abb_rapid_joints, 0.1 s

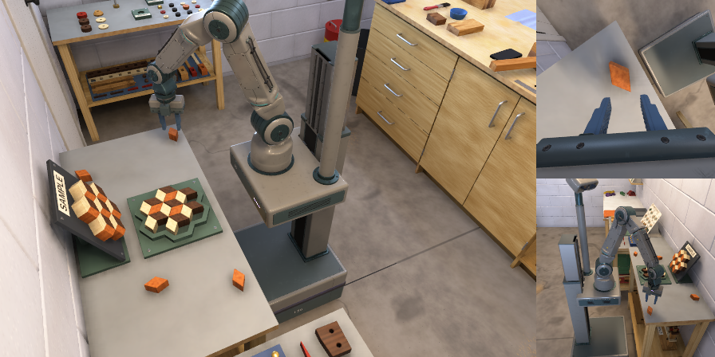R joints -1 16 -46 127 17 43 -121, 343 -239 74, 0 0 -100, -90 44 0, 42. Torso joints 481. Base. Camera 532 963 993, -31 -64 -71, -91 42 2
MoveAbsJ [-1.0,15.7,-46.2,127.4,17.1,42.9,-120.9], vmax, fine, tool0;
g_MoveTo 41.6;
Set_torso [481.0];
Set_base [0.0,0.0,0.0];

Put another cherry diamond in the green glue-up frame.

MoveAbsJ [3.5,19.8,-45.9,126.3,21.8,41.9,-128.8], vmax, fine, tool0;
Set_base [0.1,0.0,0.0];
